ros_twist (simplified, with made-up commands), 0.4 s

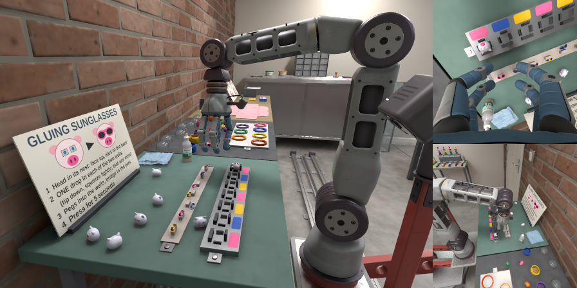R 644 -30 88, -2 17 -98, 31 94 16, 38, tips 18 -27 147, 18 27 147, -18 27 146, -18 -27 147. Camera 522 652 332, 17 -93 -32, -98 -18 1

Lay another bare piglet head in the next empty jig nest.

twist: {linear: {x: 0.187, y: 0.067, z: 0.027}, angular: {x: 0.82, y: 0.60, z: -1.14}}
gripper: {position: 0.038}
thumb: {thumb_x: 0.000, thumb_y: 0.000, thumb_z: 0.000}
index: {index_x: 0.000, index_y: 0.000, index_z: 0.000}
middle: {middle_x: 0.000, middle_y: 0.000, middle_z: 0.000}
ring: {ring_x: 0.000, ring_y: 0.000, ring_z: 0.000}
